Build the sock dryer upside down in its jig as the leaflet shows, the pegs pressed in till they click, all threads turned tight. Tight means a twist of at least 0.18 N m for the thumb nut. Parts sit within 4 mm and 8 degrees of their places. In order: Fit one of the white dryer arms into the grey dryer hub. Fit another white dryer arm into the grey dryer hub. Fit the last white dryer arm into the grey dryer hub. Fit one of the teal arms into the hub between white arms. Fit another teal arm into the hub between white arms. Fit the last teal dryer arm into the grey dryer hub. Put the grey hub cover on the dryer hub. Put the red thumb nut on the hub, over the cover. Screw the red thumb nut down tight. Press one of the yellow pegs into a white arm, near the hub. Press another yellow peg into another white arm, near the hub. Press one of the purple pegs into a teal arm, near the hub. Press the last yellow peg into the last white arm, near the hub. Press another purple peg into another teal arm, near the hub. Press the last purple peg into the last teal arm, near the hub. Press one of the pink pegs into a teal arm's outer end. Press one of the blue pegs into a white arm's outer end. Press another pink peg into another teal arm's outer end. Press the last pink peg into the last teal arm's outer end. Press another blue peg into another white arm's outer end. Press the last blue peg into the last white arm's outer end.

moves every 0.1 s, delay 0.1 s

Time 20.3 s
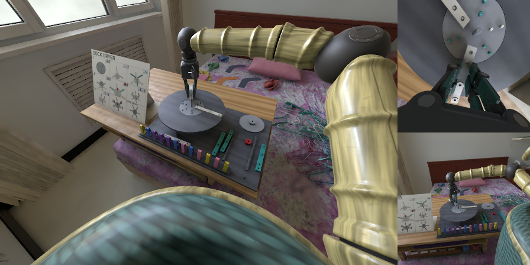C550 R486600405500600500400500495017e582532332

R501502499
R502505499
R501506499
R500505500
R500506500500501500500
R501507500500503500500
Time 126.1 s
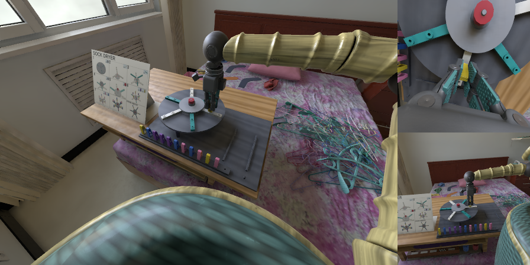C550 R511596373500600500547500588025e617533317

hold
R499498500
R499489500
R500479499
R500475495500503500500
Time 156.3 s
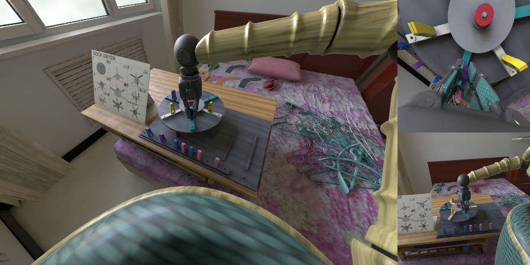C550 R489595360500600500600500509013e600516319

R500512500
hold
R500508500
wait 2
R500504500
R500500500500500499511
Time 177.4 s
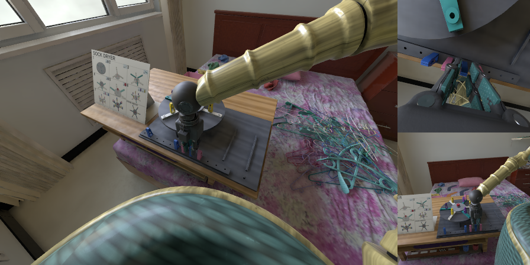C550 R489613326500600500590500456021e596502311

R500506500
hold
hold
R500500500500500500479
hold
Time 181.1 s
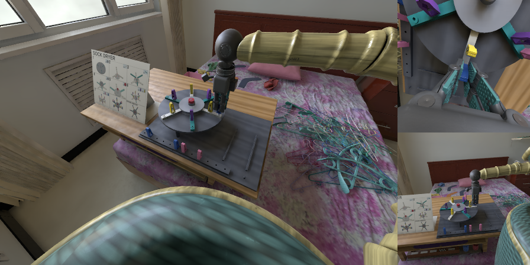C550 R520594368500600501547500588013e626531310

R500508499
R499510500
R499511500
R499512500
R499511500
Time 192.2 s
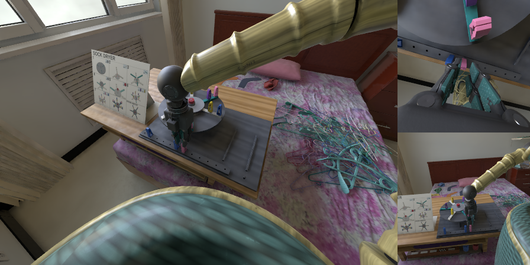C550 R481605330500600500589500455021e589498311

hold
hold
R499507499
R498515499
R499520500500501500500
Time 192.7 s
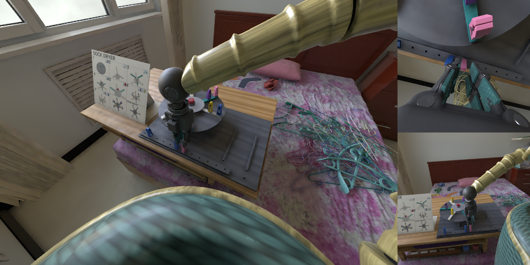C550 R481607330500600500589500455021e587499312

R500521500
R500517499
R500512500
R500507500
hold
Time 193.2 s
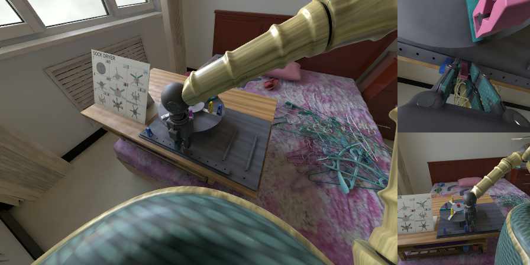C550 R481616330500600500589500454021e585501315

hold
R499499500500500500479
hold
R500500500
hold
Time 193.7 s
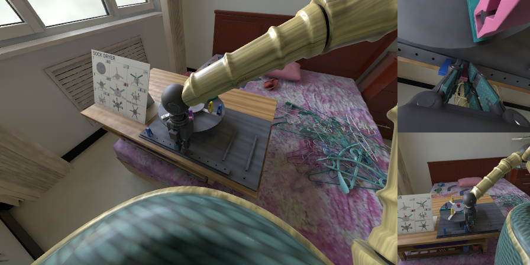C550 R480616330500600500589500454013e585501315

hold
hold
Re502505503
Re507513507
Re510518509
Re510520509
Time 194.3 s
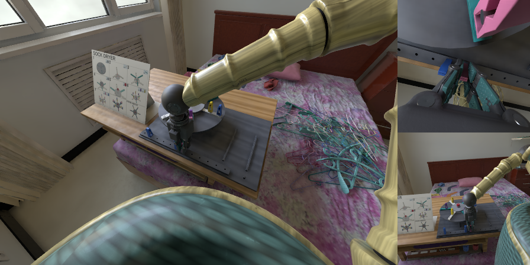C550 R481616330500600500589500455013e588506317

Re510520509
R499493500e508510504
R499483500e505498497
R500469499e506488490
R500457500500502500500e507482485
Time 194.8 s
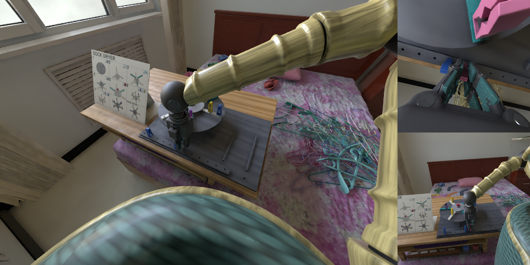C550 R480613330500600500589500454013e591510319

R497451510500509500500e502479484
R492452521500517500500e494479486
R487459533500524499500e484480491
R483466543500528499500
R481474550500531500500
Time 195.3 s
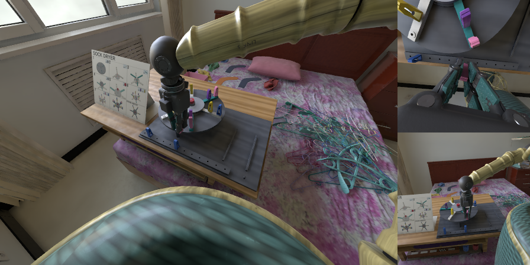C550 R477588338500600500576500435013e590499311

R480480553501533500500
R481485554501534500500
R480488555501535500500
R479492557501536500500
R479495558502535500500
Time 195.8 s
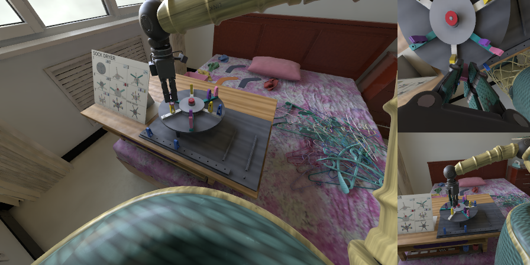C550 R466577370500600499517499401013e566494314

R479499557502532500500e456511513
R480503555501530500500
R482509549501525500500
R485514541502520500500
R489520528502513500500e480522514
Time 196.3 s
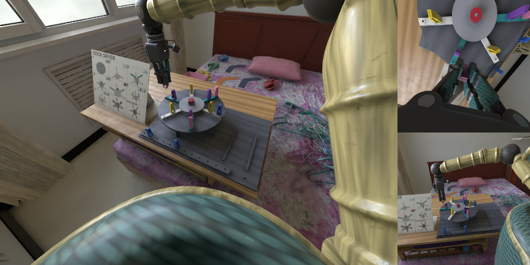C550 R456577396500600499467499406013e547501320

R494524515501508500500e496524516
R499523506501504500500e503519513
R500517502
R500508499
R499503499
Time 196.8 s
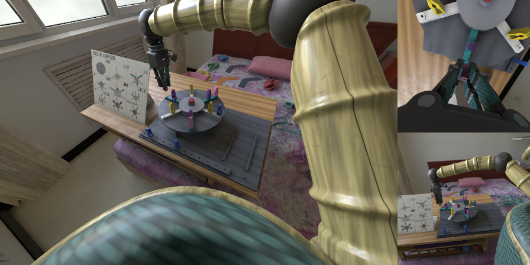C550 R453588404500600500453500412013e543511327

hold
R500500500
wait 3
R501499499
hold
hold
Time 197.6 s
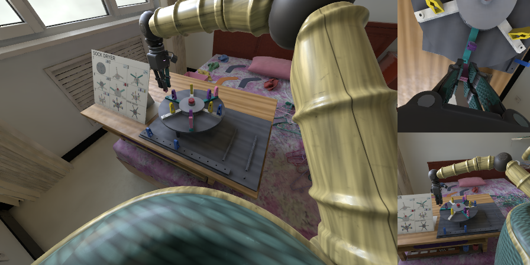C550 R453588404500600500453500412013e543511326

hold
R501504499500501500500
R503508497
R503509497
R502508498
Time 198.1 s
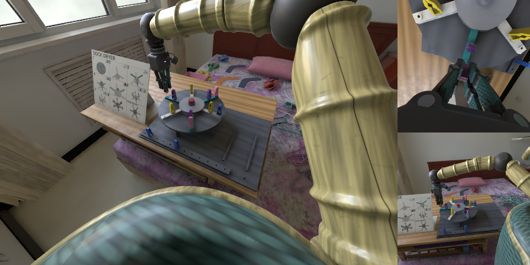C550 R454590403500600501453500412013e545511327

R501506499
R501504500
R501504500
R500504500
R500505500
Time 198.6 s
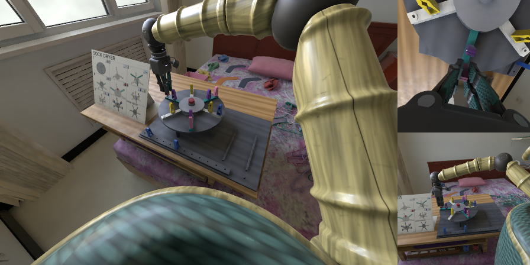C550 R454593403500600500453500412013e545512327

R500506500
R500508500
R500510500
R500511499
R500512499
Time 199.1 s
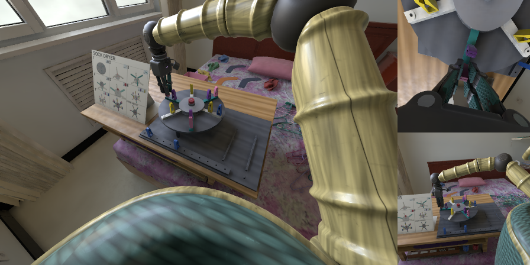C550 R454595403499600501452501412013e545513328

R500510500
hold
hold
R500505500
R500501500499500499511
R500500500
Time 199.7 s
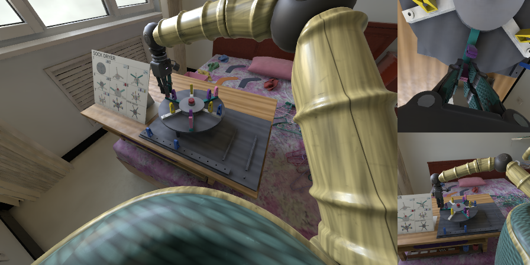C550 R454596403500600501452500412014e545513328

hold
hold
R500498500
R500489500
R500479499
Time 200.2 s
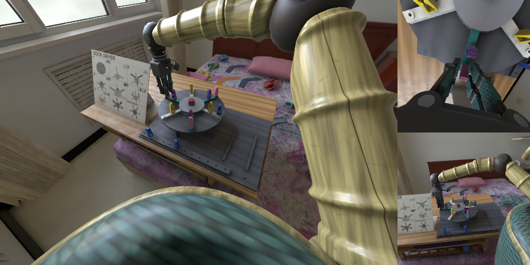C550 R454594403500600500453500412024e545512327

R499474496500497500500
R497477490500493500500
R493485477500485500500
R489493464500476500500
R486499455500467500500
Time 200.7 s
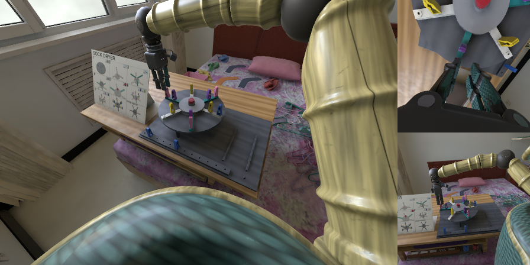C550 R452584396500600501468501405024e546507324

R485505452499461500500
R485510452499458500500
R486513453499457500500
R486516455499458500500
R486518457499459500500
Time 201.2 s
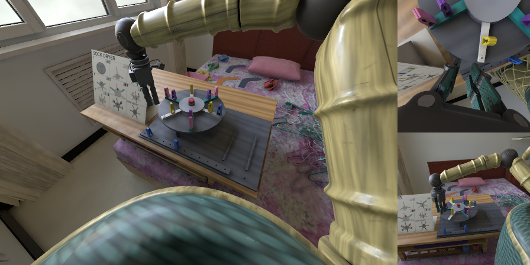C550 R444590368500600501549501413024e553508325

R488522461499463500500
R490524467499469500500
R493524476499477500500
R495522484499483500500
R497518491500489501500
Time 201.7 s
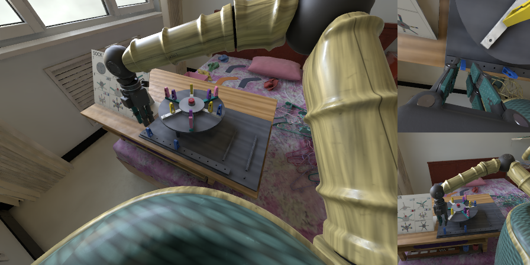C550 R439602352501600500587500450024e553516329

R499512497500494501500
R500506499
hold
R500500500
hold
R500501500
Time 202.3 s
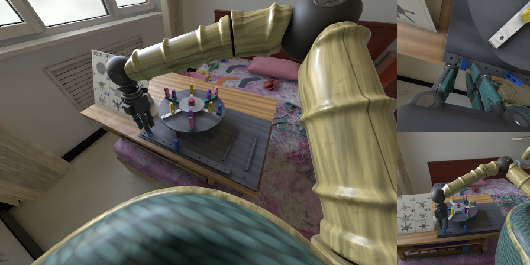C550 R439606351500600500589500455024e553518330

R499508501
R499515501500499499500
R499519501
R499520500
R500517500
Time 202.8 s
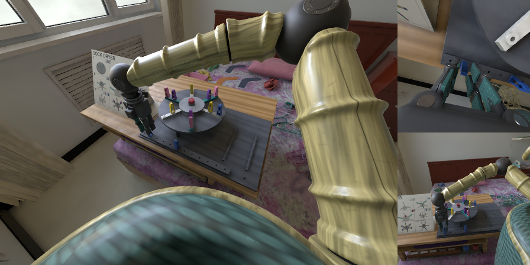C550 R438612352501600500590500456024e552520332

R501513500e501509504
hold
R500502500
hold
R500500500500500500476
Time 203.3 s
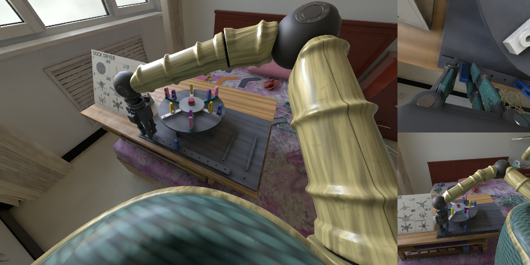C550 R438617352501600500590500456024e551524333

hold
hold
hold
hold
hold
R500489500500501500500
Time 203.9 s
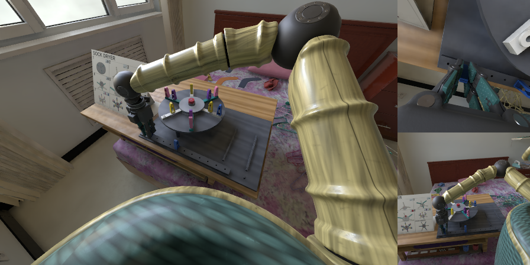C550 R438617352501600500590500456013e551524333

R501477500500503500500
R506463504500511500500
R512455509500518500500
R519454516500523500500
R526460520500524500500
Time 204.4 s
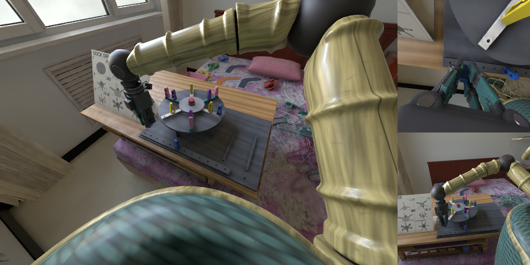C550 R443597356500600501576500435013e557512327

R527474522500520500500
R525487520500515500500
R517499513500509499500
R508506506500505499500
R502506502
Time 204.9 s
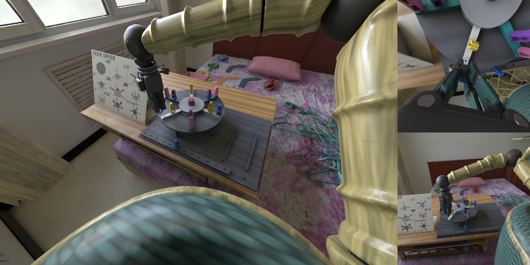C550 R454591364500600500557500418013e564508324

hold
hold
hold
R503502501
R507504502
R506505502
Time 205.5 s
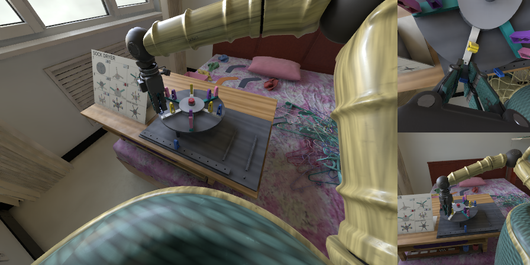C550 R455593364501600500557500418013e566508324

R503504501
R500504500
R500505499
R500506499
R500506500
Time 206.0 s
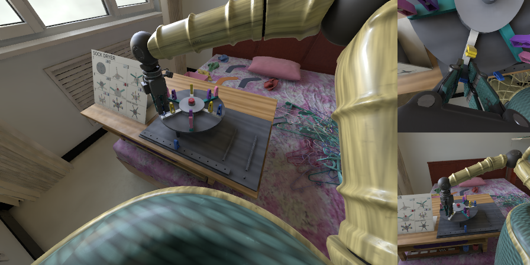C550 R456595365500600500557500418013e566509325

R500508500
R500510500
R500512500
R500513500
hold
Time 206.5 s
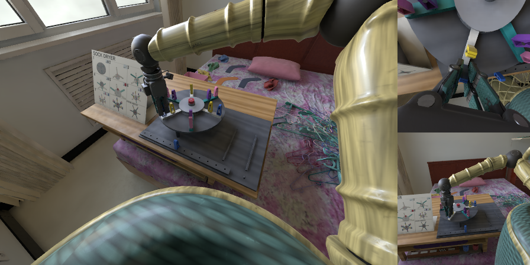C550 R456596365500600501557500418013e566510325

hold
R499506502500503500500
R498503503499505500500
R497503505500504500500
R497503505500502500500
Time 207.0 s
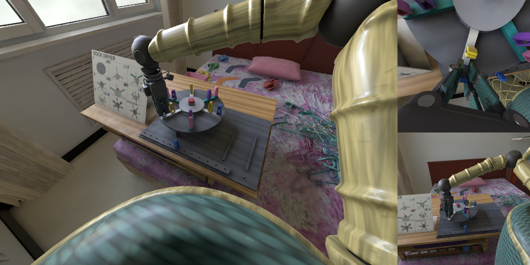C550 R456597365500600500553500415013e565510325

hold
hold
hold
R500501501
R500500501501500500511
hold
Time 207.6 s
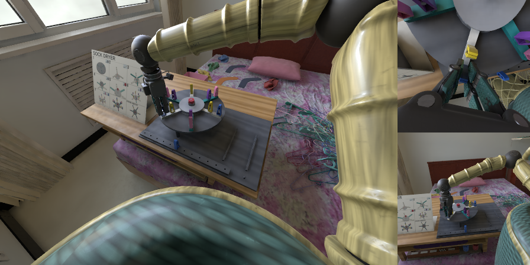C550 R456597366500600500552499415013e564510325

R500500500
hold
R500498500
R500489500
R500479499
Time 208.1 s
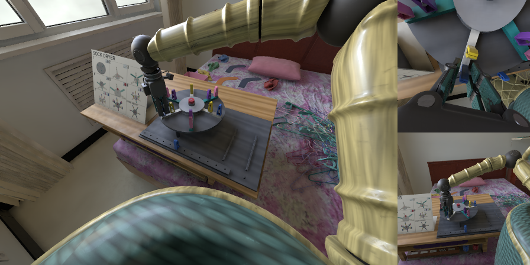C550 R456596366500600500552500415024e564509324

R502474496500498500500e506493495
R505476491500496500500
R512486479500492500500
R518496465500487500500
R523508455499481500500
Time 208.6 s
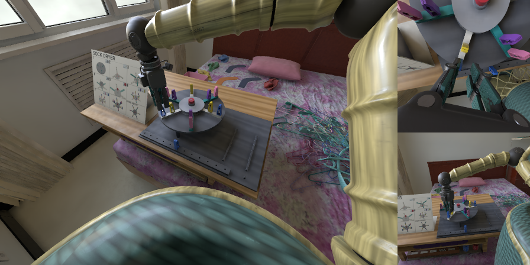C550 R458586361500600501558500419024e569505321

R525518453499478500500
R522526457499479500500
R518529463499481500500
R513530474499485500500e515517506
R508528484499489500500e508517508
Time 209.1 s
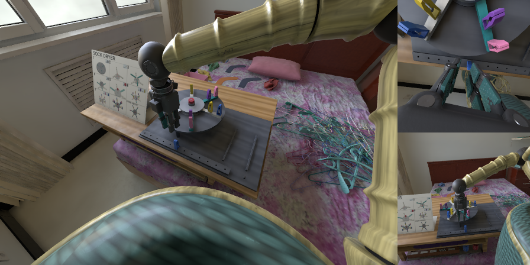C550 R471598337500600501585501447024e586509320

R504521492499493500500e502513507
R501514497500496500500
R500507499
hold
hold
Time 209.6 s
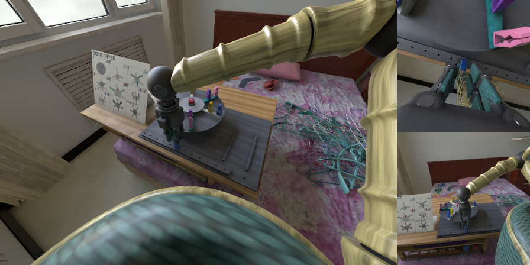C550 R472606334500600501590501456024e587513322

R499507500
R499515500
R499521500
R500521500
R500518500
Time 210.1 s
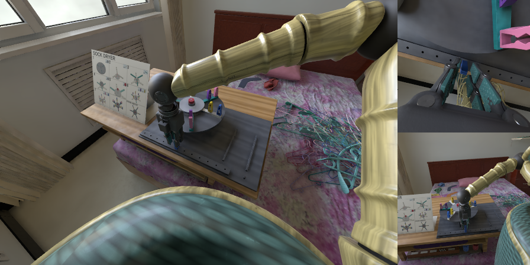C550 R472612334500600500590500456024e586515324

R500513500
hold
R500501499
R500500499
R500500500500500500476
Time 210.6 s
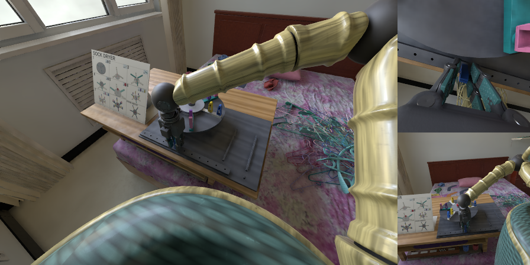C550 R472618334500600501590500456024e584518325

hold
hold
hold
hold
hold
R500491500
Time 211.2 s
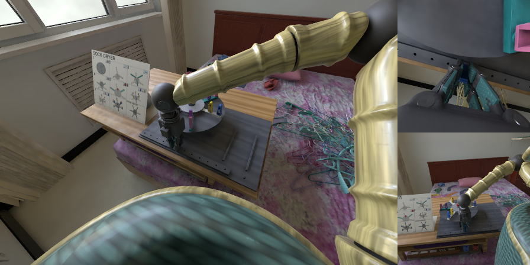C550 R472618334500600500590500456013e584518325

R500480500
R500467501e506489492
R500457503500499499500e507487490
R502453515500496499500e508488490
R504455527499494500500
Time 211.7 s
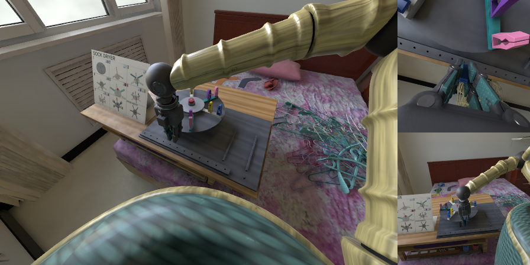C550 R473599337500600501591500458013e588511321

R506461539499493500500
R507468548500492500500
R507474553501491500500
R508479555501491500500
R509483556501490499500e494513510
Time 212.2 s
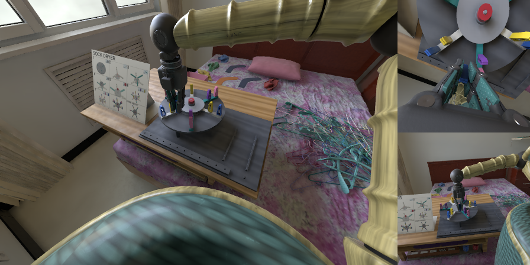C550 R476582359500600500596500471013e590512321

R509486558501490499500
R509490559500490500500
R509492559501490500500
R509496559501490500500
R508499559501491499500
